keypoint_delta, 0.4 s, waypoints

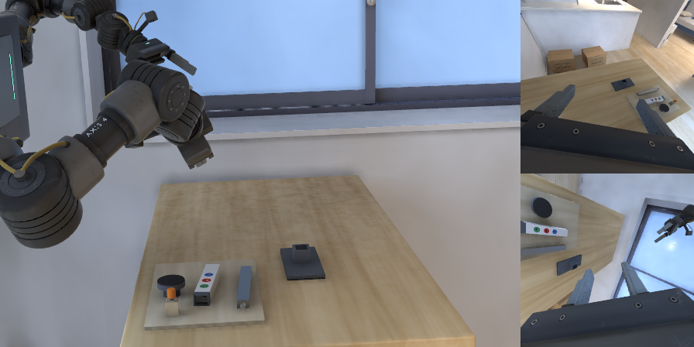R -133 296 1374, 2 46 89, -46 -78 42, 50. L -205 225 1880, 79 51 -35, -45 8 -89, 110. Base. Camera 1367, -1 25 97, 100 3 0

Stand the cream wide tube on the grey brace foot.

R517535518474521483536511499 L500500500 B500500500
